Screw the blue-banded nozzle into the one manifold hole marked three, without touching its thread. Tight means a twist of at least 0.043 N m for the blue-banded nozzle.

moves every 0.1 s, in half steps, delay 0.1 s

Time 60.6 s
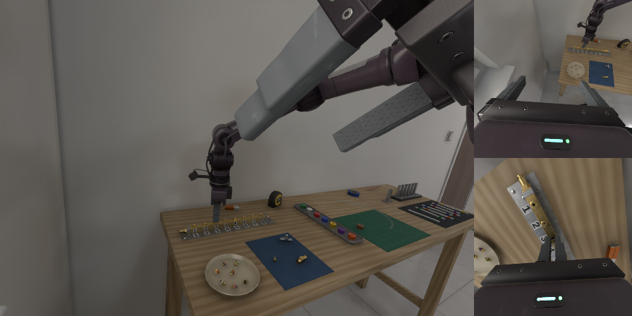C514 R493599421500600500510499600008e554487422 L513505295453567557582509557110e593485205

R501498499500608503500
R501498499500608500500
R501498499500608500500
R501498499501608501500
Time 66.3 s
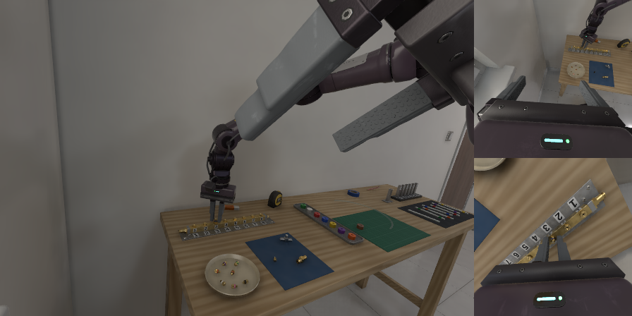C514 R493599422500600500401500517009e550481422 L513505295453567557582509557110e593485205

hold
hold
R501498499501526501500
R501498499501570501500
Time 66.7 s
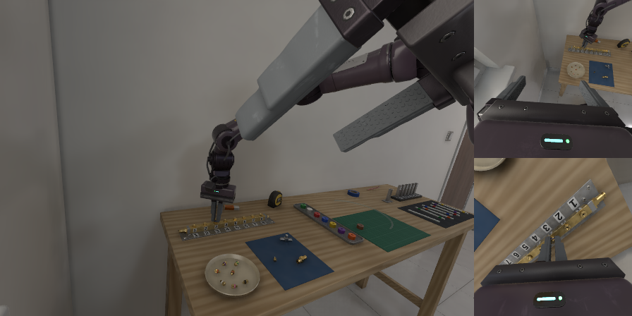C514 R493599422500600500402500520008e551481422 L513505295453567557582509557110e593485205

R501498499500598500500
R501498499499606501500
R501498499500608503500
R501498499501608501500
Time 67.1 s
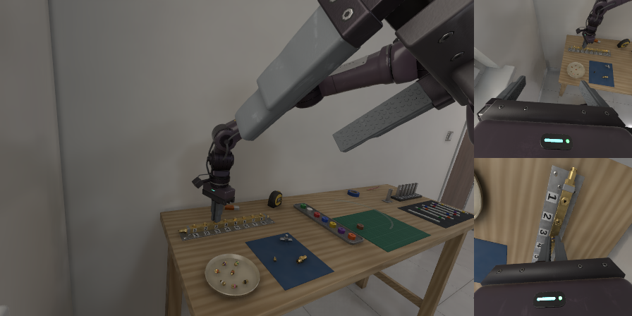C514 R493599422500600500441500581008e553484422 L513505295453567557582509557110e593485205

R501498499500608500500
R501498499500608500500
R501498499501608501500
R501498499500608503500
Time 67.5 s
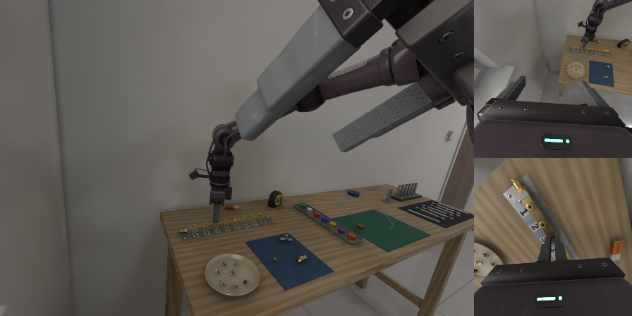C514 R493599421501600500510500600008e553486422 L513505295453567557582509557110e593485205

R501498499500608503500e502510496
R501498499500608500500
R501498499500608500500
R501498499501608501500
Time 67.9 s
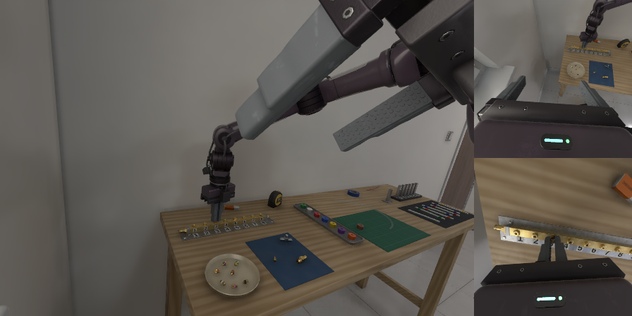C514 R493599421501600500586499551008e555489422 L513505295453567557582509557110e593485205

R501498499501608501500
R501498499500608503500
R501498499499608501500
R501498499500608500500
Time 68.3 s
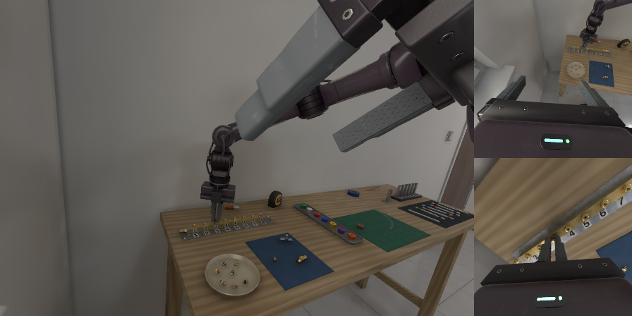C514 R493599421500600501598500481008e557492422 L513505295453567557582509557110e593485205

R501498499501608501500
R501498499500608503500
R501498499499608501500
R501498499500608500500
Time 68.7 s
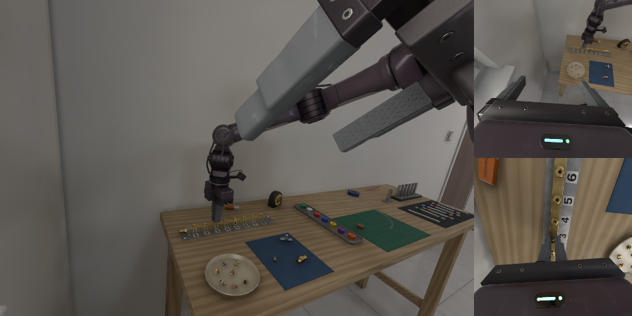C514 R493599421500600500552500415008e559495422 L513505295453567557582509557110e593485205

R501498499501608501500
R501498499501608501500e503510495
R501498499500608503500
R501498499500608503500
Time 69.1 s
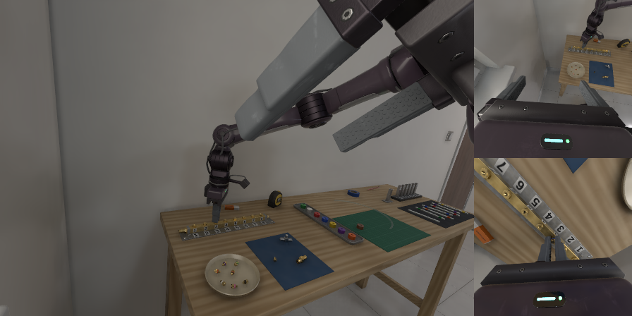C514 R493599421500600500472500404008e560498421 L513506295453567557582509557110e593485205

R501498499500584500510
R501498499500540500508
hold
hold
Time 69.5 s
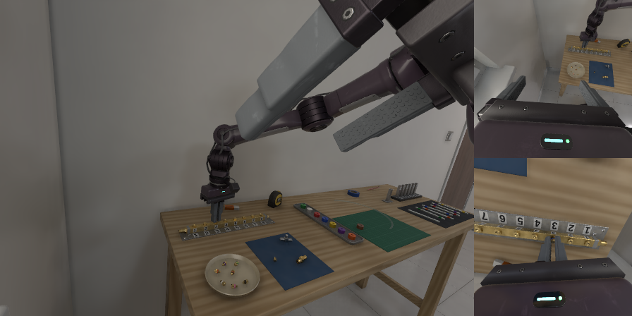C514 R493600422501600500423500436008e561500420 L513505295453567557582509557110e593485205

hold
R504498499
R504498499500476500500
R504498499500434500500
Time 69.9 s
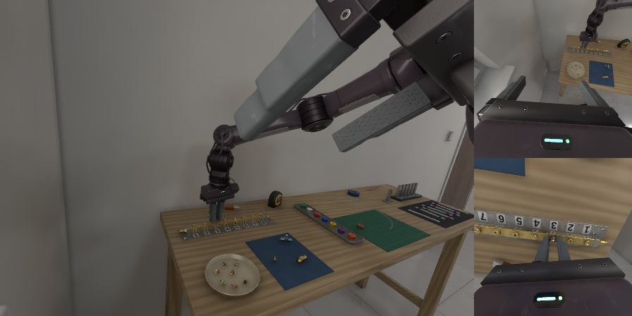C514 R492600422500600500423500436016e561500420 L513505295453567557582509557110e593485205

R504496499500404500500
R504496499500396500500
R503496497500396500500
R503496497500396500500
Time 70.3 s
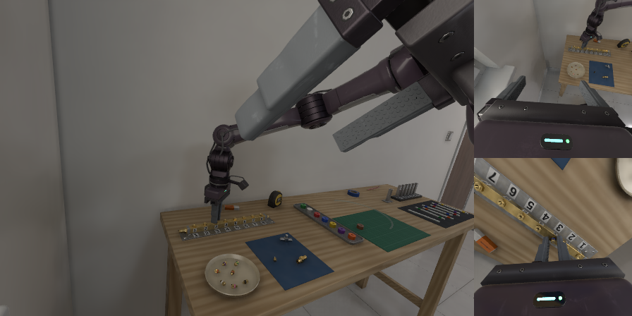C514 R493600422500600500476500403016e560498421 L513505295453567557582509557110e593485205

R503498497500396500500
R504498499501396501500
R503496500501396501500
R504496499500396500500
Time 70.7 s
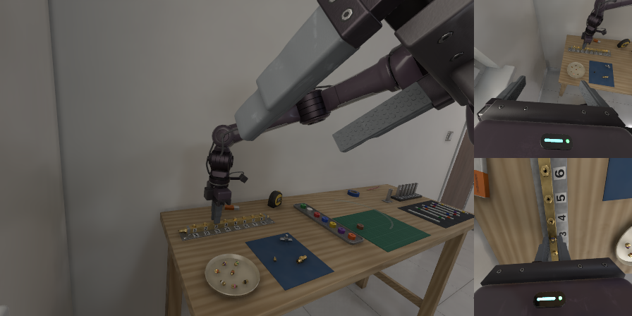C514 R492600421500600500554500416016e559495422 L513506295453567557582509557110e593485205

R503496497500394500500
R504498499500394500500
R503496500500396500500
R503496500500396500500e485484495
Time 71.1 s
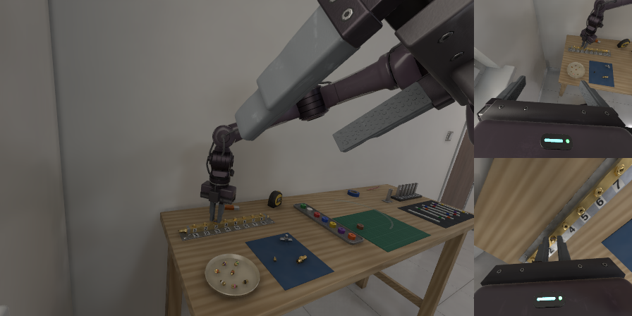C514 R493600421500600500598500481016e557492422 L513505295453567557582509557110e593485205

R504498499500396500500
R503496497501396501500
R503496497501396501500
R503498500500396500500
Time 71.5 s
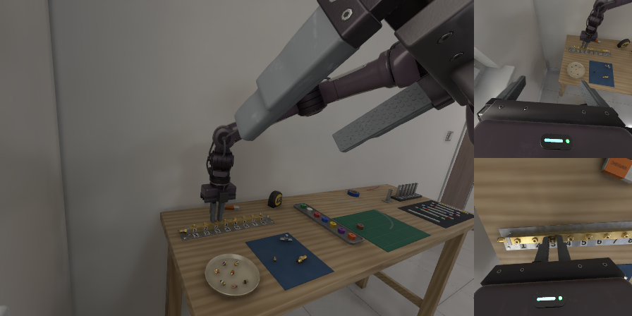C514 R493600422500600500582500557016e555489423 L513505295453567557582509557110e593485205

R503498500500396500500
R503496497500396500500
R503496497500420500500
R503498497500462500500
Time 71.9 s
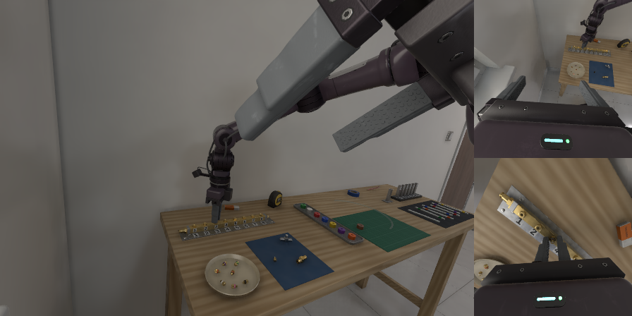C514 R493599422500600500516500599016e554486423 L513505295453567557582509557110e593485205

hold
hold
R503496500
hold
hold
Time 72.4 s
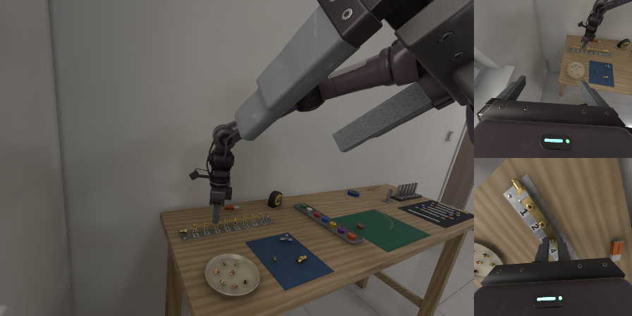C514 R493599422500600500499500600016e553486423 L513505295453567557582509557110e593485205

hold
R504496499
hold
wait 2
R501498499500500500484
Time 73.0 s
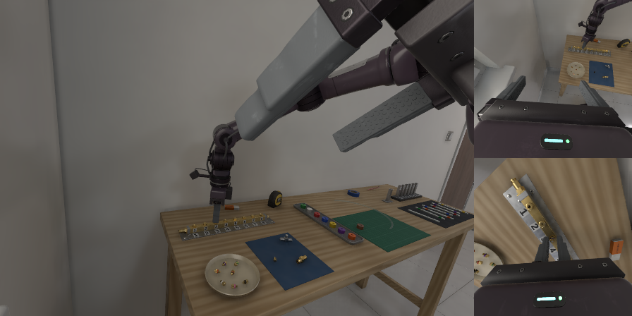C514 R493599422500600500500500600016e554485423 L513505295453567557582509557110e593485205

hold
hold
hold
hold
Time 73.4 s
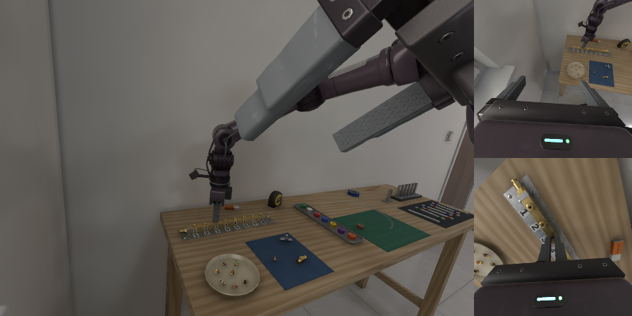C514 R493599421500600500499500600007e553486422 L513505295453567557582509557110e593485205

hold
R504498502501522501500
R504498502501562501500
R503498500500588500500
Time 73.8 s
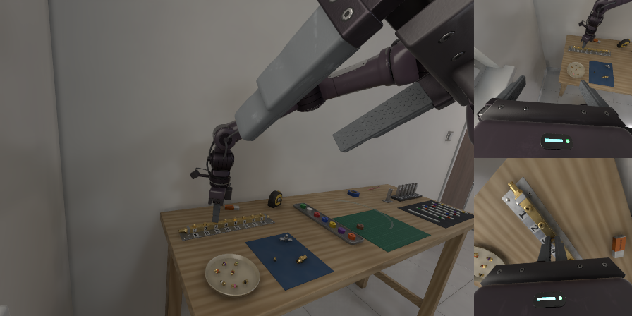C514 R493599422500600500521500598008e554486423 L513505295453567557582509557110e593485205

R503498500500596500500
R503498500501596501500
R504498499500596500500
R504498499500596500500
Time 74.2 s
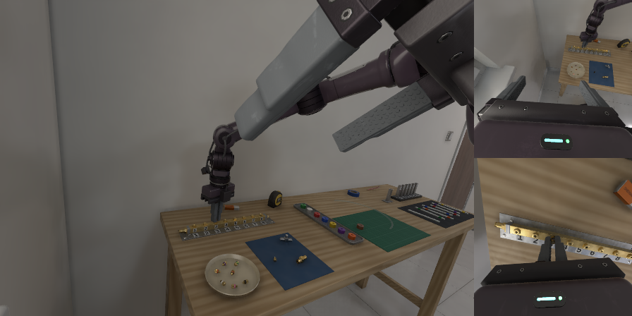C514 R492599422499600500575500566008e555488423 L513505295453567557582509557110e593485205

R504498499500596500500
R504498499500596500500
R504498499500596500500
R504498496500598500500e498510491
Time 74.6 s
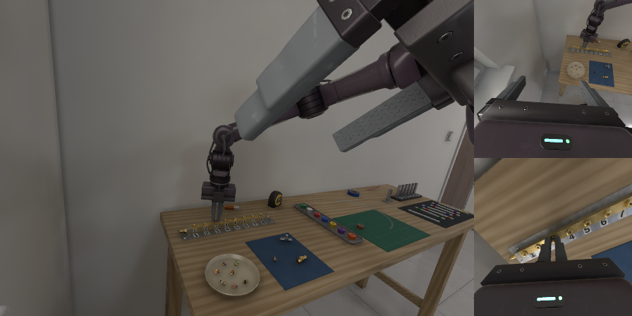C514 R493599422500600500600500498008e557491423 L513505295453567557582509557110e593485205

R503498497500598500500
R503498497500596500500
R501498499500596500500
R501498499500574500500
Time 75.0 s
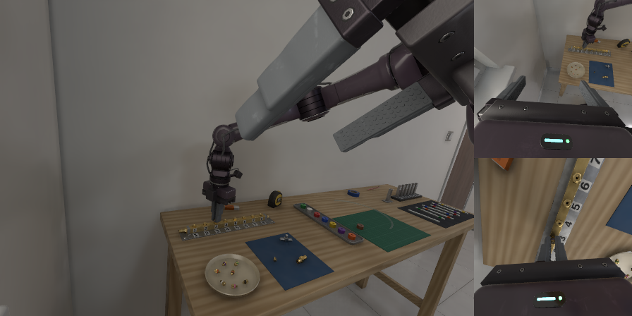C514 R493599422500600500572500431008e558493422 L513505295453567557582509557110e593485205

R501498499501534501500
hold
R501498499499502501500
hold
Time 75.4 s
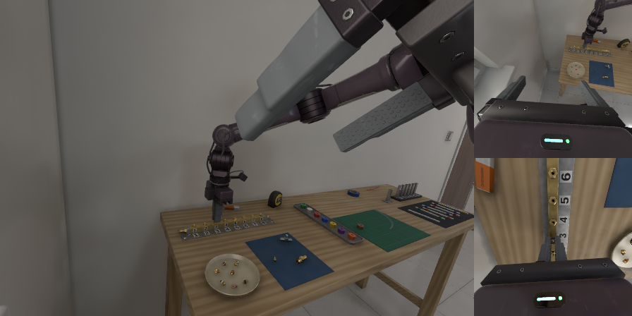C514 R493599422500600500553500415007e558495422 L513505295453567557582509557110e593485205

hold
hold
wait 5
R501498499501506501500
R503498497501518501500
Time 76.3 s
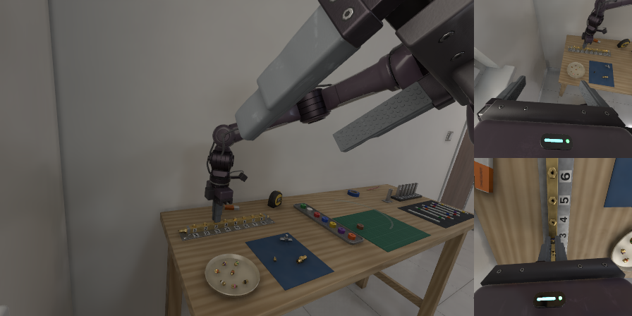C514 R493599422500600500552500415007e558495422 L513505295453567557582509557110e593485205

R503496497500528500500
R504498499500496500500
hold
hold
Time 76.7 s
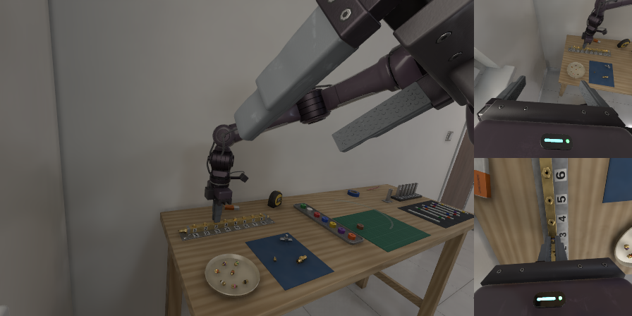C514 R493599422500600500548500412008e559495422 L513505295453567557582509557110e593485205

hold
hold
R504498499500500500510
R504498499500500500507
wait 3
R501496499
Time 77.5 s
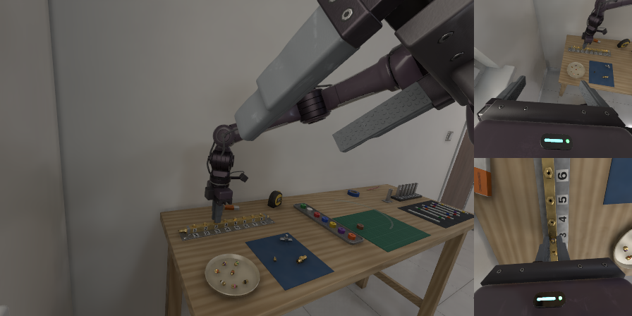C514 R493600422500600500549500413015e559495422 L513505295453567557582509557110e593485205

hold
hold
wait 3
R504498496
hold
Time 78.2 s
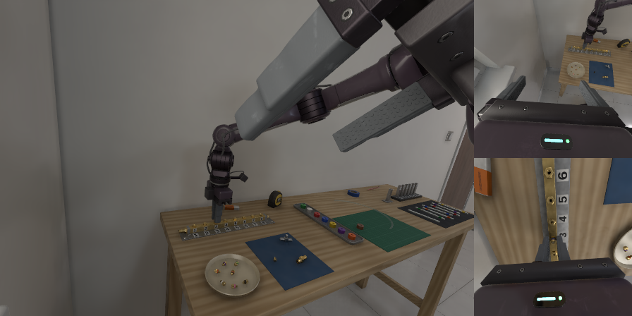C514 R493599422500600500549500413015e559495422 L513505295453567557582509557110e593485205

hold
hold
R503498500500498500500
R503498500500496500500
hold
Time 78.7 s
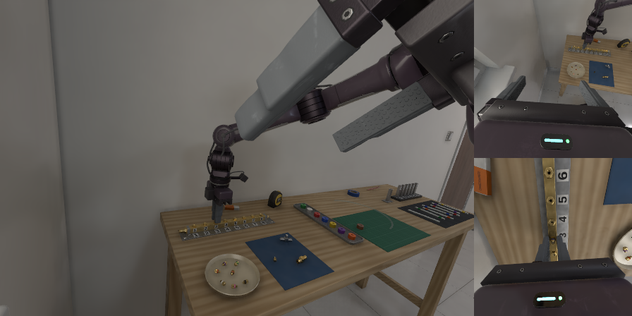C514 R493600422500600500550500413015e559495422 L513505295453567557582509557110e593485205

hold
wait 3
R503496500501500501494
hold
R504498499500500500494
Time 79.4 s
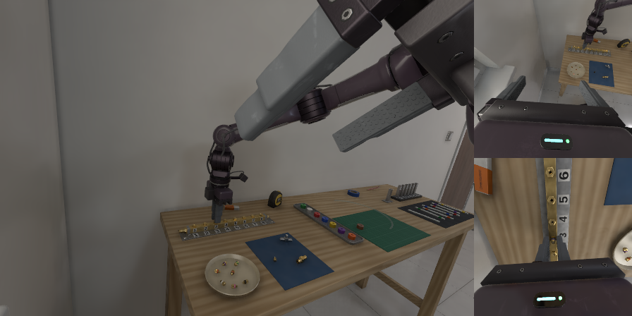C514 R493599422500600501550501414015e559495422 L513505295453567557582509557110e593485205

hold
R503498497500500500496
R503498497500500500497
hold
R503498497500500500497
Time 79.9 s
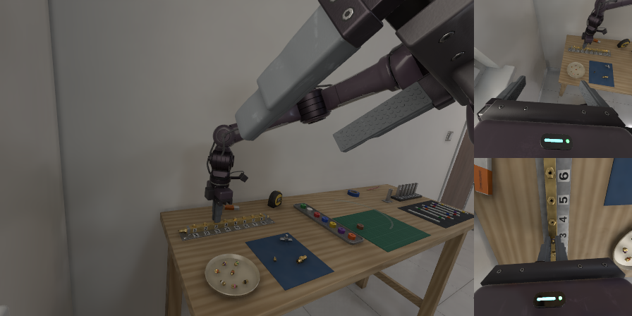C514 R493600422500600501550500413009e559495422 L513505295453567557582509557110e593485205

R503498497500500500497
R503498497500500500497
hold
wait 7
R504496499499504501500
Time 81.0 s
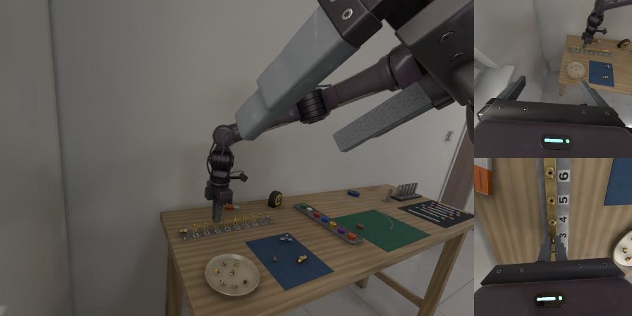C514 R493600422500600501550500413008e559495422 L513505295453567557582509557110e593485205

R504496499499512501500
R503496497500518500500
R504496499500498500500
hold
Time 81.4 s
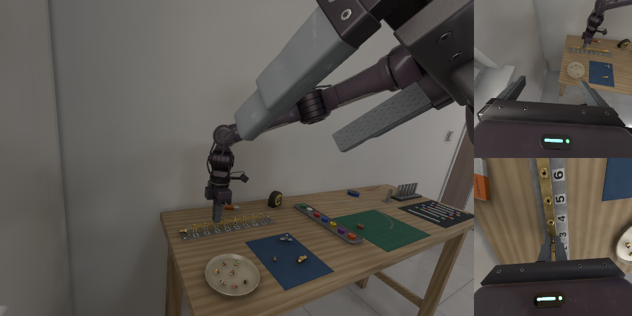C514 R493600422500600500544500410008e559495422 L513505295453567557582509557110e593485205

hold
hold
hold
R504496499500500500507
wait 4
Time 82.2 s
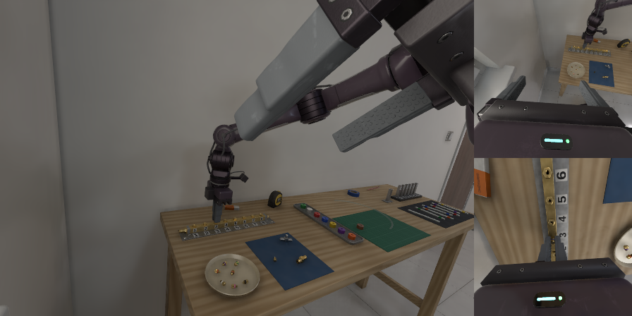C514 R493600422500600500547500412011e559495422 L513505295453567557582509557110e593485205

hold
hold
hold
R503490497500500500515
R503482497
